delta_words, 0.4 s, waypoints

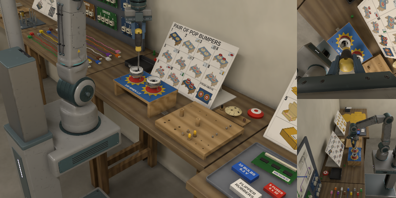R -38 554 1403, 0 100 -3, 99 0 13, 31. Base. Camera 821, 1 53 85, 100 -1 0

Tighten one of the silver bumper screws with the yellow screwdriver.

R down 4 near 2 cw 54 close 9 B500500500
